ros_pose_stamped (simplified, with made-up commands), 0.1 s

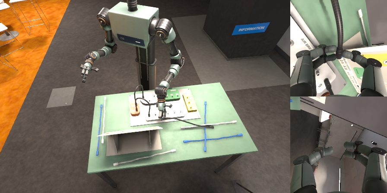R 533 -161 421, 90 44 -1, -17 36 92, 23, tips 0 -20 129, 12 19 131, -12 20 131. L 422 396 94, 48 28 -83, 86 0 50, 11, tips 0 16 129, 12 -12 130, -12 -12 131. Base. Camera 1030 587 1188, -54 -30 -78, -43 90 -4
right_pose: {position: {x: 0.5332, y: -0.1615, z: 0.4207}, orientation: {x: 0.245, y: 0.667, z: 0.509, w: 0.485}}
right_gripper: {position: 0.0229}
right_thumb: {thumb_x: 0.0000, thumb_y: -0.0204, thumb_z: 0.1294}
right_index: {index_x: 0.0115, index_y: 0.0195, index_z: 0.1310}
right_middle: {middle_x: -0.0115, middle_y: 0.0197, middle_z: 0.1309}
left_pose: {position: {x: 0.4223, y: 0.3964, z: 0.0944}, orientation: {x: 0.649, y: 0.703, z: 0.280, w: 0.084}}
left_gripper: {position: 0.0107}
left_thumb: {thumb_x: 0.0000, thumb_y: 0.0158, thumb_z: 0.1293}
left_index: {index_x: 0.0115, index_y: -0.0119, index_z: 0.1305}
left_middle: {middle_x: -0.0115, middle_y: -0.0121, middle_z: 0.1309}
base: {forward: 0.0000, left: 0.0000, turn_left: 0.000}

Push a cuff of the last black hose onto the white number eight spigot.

right_pose: {position: {x: 0.5328, y: -0.1614, z: 0.4208}, orientation: {x: 0.245, y: 0.667, z: 0.510, w: 0.485}}
right_thumb: {thumb_x: 0.0000, thumb_y: -0.0203, thumb_z: 0.1294}
right_index: {index_x: 0.0115, index_y: 0.0194, index_z: 0.1310}
right_middle: {middle_x: -0.0115, middle_y: 0.0198, middle_z: 0.1308}
left_pose: {position: {x: 0.4167, y: 0.3993, z: 0.0956}, orientation: {x: 0.667, y: 0.666, z: 0.326, w: 0.068}}
left_gripper: {position: 0.0000}
left_thumb: {thumb_x: 0.0000, thumb_y: 0.0045, thumb_z: 0.1224}
left_index: {index_x: 0.0115, index_y: -0.0032, index_z: 0.1261}
left_middle: {middle_x: -0.0115, middle_y: -0.0016, middle_z: 0.1250}
base: {forward: 0.0000, left: 0.0001, turn_left: 0.000}
